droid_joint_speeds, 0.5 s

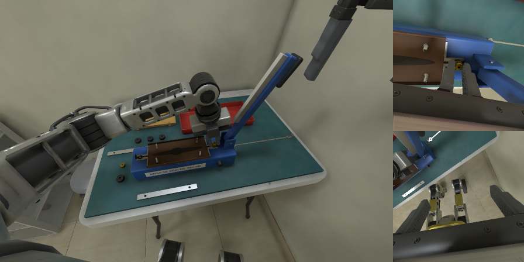R joints 143 44 -110 105 -50 98 -122, 358 -184 397, 0 0 -100, 0 -100 0, 110. L joints 61 18 -66 96 64 -93 85, 439 4 106, 7 -19 -98, 28 -94 20, 14. Torso joints 362. Base. Head 9 47. Camera 119 13 495, 67 11 -73, 16 -99 0

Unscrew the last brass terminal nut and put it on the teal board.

[0.00, 0.00, 0.00, 0.00, 0.00, 0.00, 0.00, 0.00, -0.12, -0.05, 0.16, 0.01, -0.12, -0.11, 1.04, 1.00, -0.001, 0.000, 0.000, 0.000, 0.00, 0.00]
